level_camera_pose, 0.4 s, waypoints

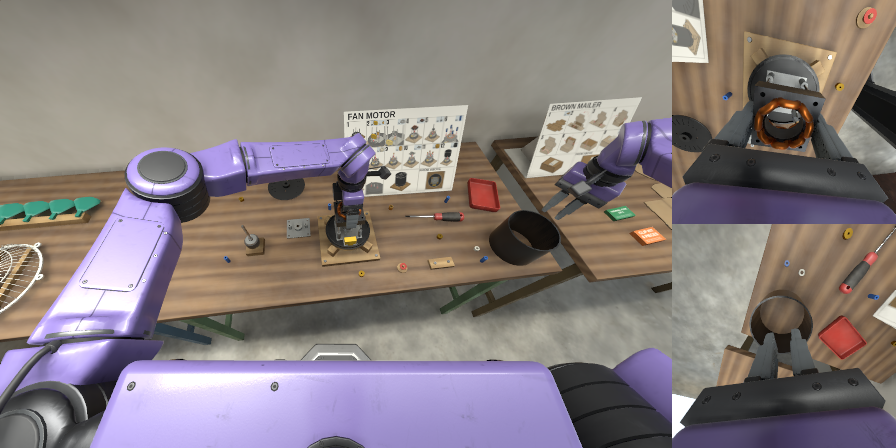R 568 494 359, 1 100 0, -66 1 75, 22. L 38 557 396, 0 100 0, 12 0 -99, 76. Base. Head 0 57. Camera 715, 0 84 54, 100 0 0
R642623340501600500434501575022 L509639349500600500512500401076 B500500500 E500500

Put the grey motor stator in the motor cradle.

R642623339 L510649349500600500512500401065 E500499
